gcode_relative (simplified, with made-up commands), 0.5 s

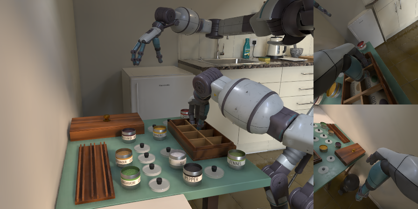R 660 -417 1053, 1 0 -100, 94 34 1, 119, tips 21 -14 152, 30 130 154, 6 130 155. L 531 -72 817, -2 -9 -100, 1 100 -9, 10, tips 21 -43 153, 34 -73 155, 9 -73 155. Base. Camera 940 857 1196, -23 -93 -28, -97 25 -1

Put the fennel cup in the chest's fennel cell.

T2 G91 G1 X0.0 Y0.0 Z9.9 A0.0 B0.0 C0.0 S17.8
T2 M100 (middle) 0.0 1.2 -0.2
